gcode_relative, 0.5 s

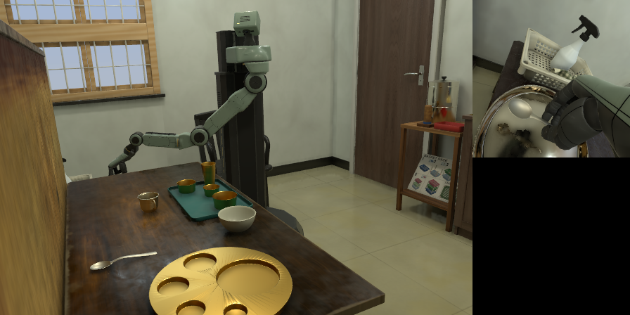R -222 -710 578, 0 0 -100, -42 -91 0, 6, tips 19 44 148, 31 68 150, 8 70 149, -13 50 72. Base. Camera 1805 -858 1185, -89 38 -25, 40 91 -5

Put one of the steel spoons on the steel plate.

G91 G1 X0.4 Y-0.3 Z-43.9 A-0.2 B0.2 C0.0 S0.0
